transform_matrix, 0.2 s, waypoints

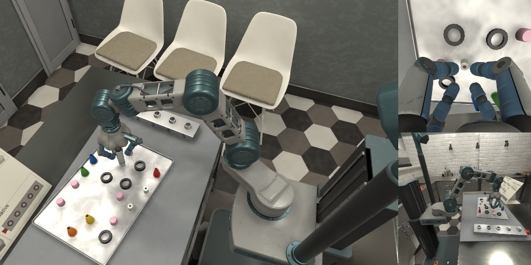R 618 10 94, 0 0 -100, 79 62 0, 33, tips 0 -26 158, 26 0 157, 0 26 157, -26 0 158. Base. Camera 228 496 993, 13 -59 -79, -96 -28 5
matrix: -0.616 0.787 0.002 0.618 0.787 0.616 0.002 0.010 0.000 0.003 -1.000 0.094; gripper: 0.033; thumb: 0.000 -0.026 0.158; index: 0.026 0.000 0.157; middle: 0.000 0.026 0.157; ring: -0.026 0.000 0.158
base: 0.000 0.000 0.000

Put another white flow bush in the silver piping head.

matrix: -0.617 0.787 0.002 0.618 0.787 0.617 0.002 0.010 0.001 0.003 -1.000 0.070; thumb: 0.000 -0.026 0.157
